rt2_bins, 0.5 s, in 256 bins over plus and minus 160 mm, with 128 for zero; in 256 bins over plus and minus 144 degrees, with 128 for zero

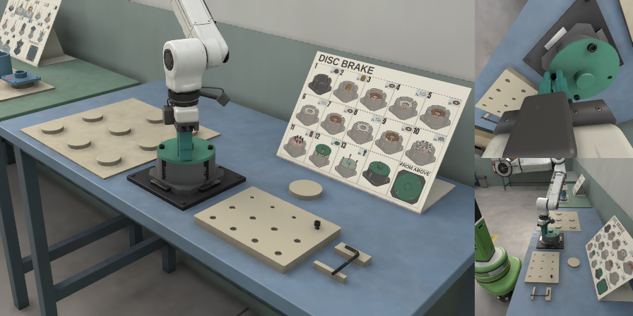R 608 -194 97, 0 0 -100, 53 85 0, 12. Base. Camera -156 -1061 641, 66 61 -43, 69 -73 3

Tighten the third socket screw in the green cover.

0 128 128 129 128 128 128 192 128 128 128
